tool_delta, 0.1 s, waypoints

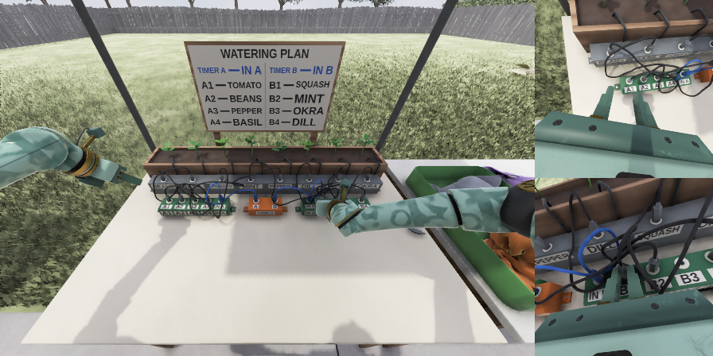R 213 515 434, 0 58 81, 100 -1 0, 13. L -419 379 399, 16 87 47, 94 1 -34, 34. Base. Head 0 43. Camera 573, 0 68 73, 100 0 0

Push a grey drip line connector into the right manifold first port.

R499500500500498500521 L500500499 B500500500 E498500
